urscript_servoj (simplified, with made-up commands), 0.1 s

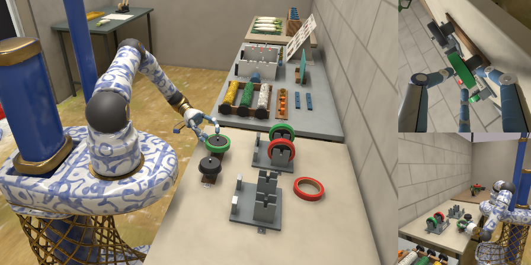R joints -101 75 -26 82 -29 78 25, 297 343 849, 70 -65 -29, 48 73 -48, 50, tips 0 -32 147, 29 17 146, -29 17 146. Torso joints 562. Base. Camera 395 -647 1505, -12 83 -54, 99 15 1
servoj([-1.7542, 1.3151, -0.4529, 1.4228, -0.5010, 1.3642, 0.4293])
rq_move(166)
set_thumb([0.000, -0.032, 0.147])
set_index([0.029, 0.017, 0.146])
set_middle([-0.029, 0.017, 0.146])
set_torso([0.562])
set_base([0.000, 0.000, 0.0000])

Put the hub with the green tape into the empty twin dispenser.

servoj([-1.7469, 1.3101, -0.4587, 1.4510, -0.5092, 1.3356, 0.4348])
rq_move(182)
set_thumb([0.000, -0.026, 0.147])
set_index([0.025, 0.015, 0.146])
set_middle([-0.025, 0.015, 0.146])
